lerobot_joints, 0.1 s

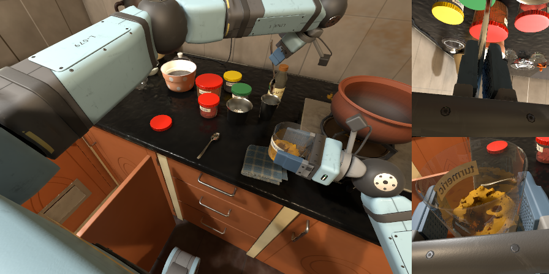R joints 21 22 -32 121 -92 50 -42, 465 -15 179, 9 100 -4, 100 -9 0, 72. L joints 97 4 -95 54 -111 105 -61, 775 82 249, 21 50 -84, -95 31 -5, 10. Torso joints 286. Camera 140 35 496, 62 30 -73, 44 -90 0
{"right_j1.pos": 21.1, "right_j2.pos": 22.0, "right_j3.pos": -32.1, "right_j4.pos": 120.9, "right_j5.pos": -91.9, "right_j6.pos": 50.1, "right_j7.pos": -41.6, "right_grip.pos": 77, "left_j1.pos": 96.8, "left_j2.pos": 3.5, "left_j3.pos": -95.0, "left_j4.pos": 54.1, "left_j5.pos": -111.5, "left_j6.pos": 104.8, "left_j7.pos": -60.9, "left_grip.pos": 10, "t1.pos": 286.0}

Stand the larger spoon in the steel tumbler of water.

{"right_j1.pos": 21.1, "right_j2.pos": 21.9, "right_j3.pos": -32.1, "right_j4.pos": 120.8, "right_j5.pos": -91.9, "right_j6.pos": 50.1, "right_j7.pos": -41.6, "right_grip.pos": 67, "left_j1.pos": 95.6, "left_j2.pos": 3.8, "left_j3.pos": -95.3, "left_j4.pos": 54.7, "left_j5.pos": -111.8, "left_j6.pos": 103.6, "left_j7.pos": -59.8, "left_grip.pos": 0, "t1.pos": 286.0}
